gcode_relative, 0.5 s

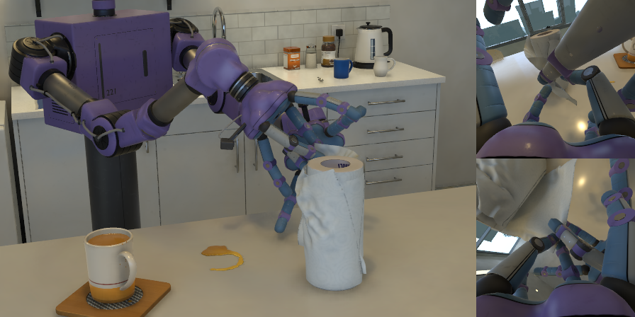R 926 -179 1215, 72 29 -63, -29 95 11, 0, tips 0 -7 181, 115 0 177, 0 10 184, -116 0 177. L 934 -186 1174, 67 -73 -10, -59 -61 53, 31, tips 0 25 179, 146 0 157, 0 -25 179, -144 0 159. Camera 1782 -1286 1633, -67 69 -29, 72 69 -2

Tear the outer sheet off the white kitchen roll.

T2 G91 G1 X0.0 Y0.0 Z0.0 A0.0 B0.0 C0.0 S12.9
T2 M100 (thumb) 0.0 -7.9 0.1
T2 M100 (middle) 0.0 8.3 -0.5
